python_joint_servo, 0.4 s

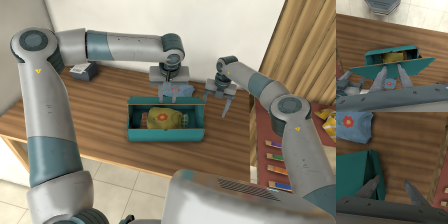R joints 97 -3 -114 38 -65 79 39, 781 1 99, 0 5 -100, -3 -100 -5, 90. L joints 122 36 -110 107 99 -80 83, 623 193 266, 25 7 -97, -28 96 0, 38. Torso joints 648. Base. Camera -14 57 840, 70 14 -70, 23 -97 3
right.servo_j([1.685, -0.045, -1.983, 0.665, -1.131, 1.383, 0.676])
right.gripper.move(0.090)
left.servo_j([2.126, 0.625, -1.926, 1.866, 1.728, -1.402, 1.453])
left.gripper.move(0.038)
torso.move(0.648)
base.move(0.000, 0.000, 0.000)

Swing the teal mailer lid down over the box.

right.servo_j([1.666, -0.078, -2.009, 0.629, -1.150, 1.396, 0.678])
left.servo_j([2.114, 0.630, -1.931, 1.891, 1.714, -1.390, 1.475])
torso.move(0.647)
